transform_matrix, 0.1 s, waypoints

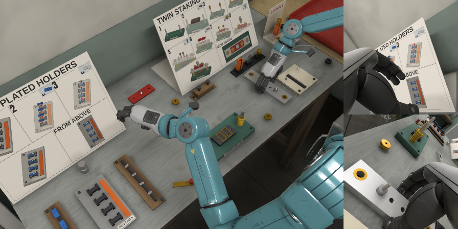R 471 -197 15, 0 -1 -100, -4 100 -1, 45, tips 15 17 125, 21 78 125, 4 77 125. L 563 331 171, 54 10 -84, -70 -51 -50, 49, tips 15 -15 124, 21 -79 125, 4 -79 125. Base. Camera 29 614 1006, 46 -37 -81, -64 -77 -2
right matrix: -0.999 -0.045 0.002 0.471 -0.045 0.999 -0.005 -0.197 -0.002 -0.005 -1.000 0.015; gripper: 0.045; thumb: 0.015 0.017 0.125; index: 0.021 0.078 0.125; middle: 0.004 0.077 0.125
left matrix: 0.478 -0.696 0.536 0.563 -0.854 -0.512 0.095 0.331 0.208 -0.503 -0.839 0.171; gripper: 0.049; thumb: 0.015 -0.015 0.124; index: 0.021 -0.079 0.125; middle: 0.004 -0.079 0.125
base: 0.000 0.000 0.000

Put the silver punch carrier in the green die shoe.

right matrix: -0.999 -0.047 -0.005 0.471 -0.047 0.999 0.003 -0.197 0.005 0.003 -1.000 0.017; gripper: 0.027; thumb: 0.019 0.056 0.111; index: 0.020 0.049 0.118; middle: 0.004 0.059 0.121
left gripper: 0.050; thumb: 0.015 -0.014 0.124; index: 0.021 -0.080 0.126; middle: 0.005 -0.079 0.125
